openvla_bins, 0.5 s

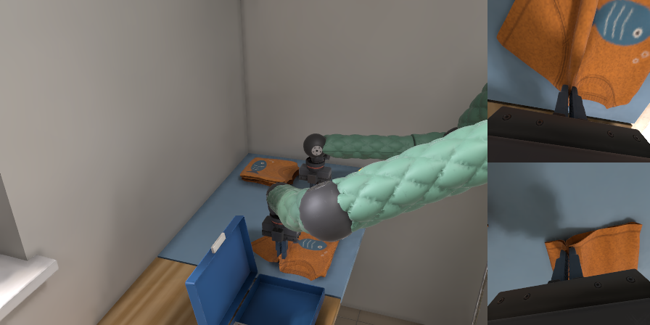R 266 126 1867, 5 89 45, 92 14 -37, 4. L 120 287 1562, 5 89 45, 92 14 -37, 5. Base. Camera 1008, -5 -89 -45

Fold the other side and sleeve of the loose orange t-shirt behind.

147 101 104 127 129 125 14 147 101 104 125 132 120 15 128 128 128
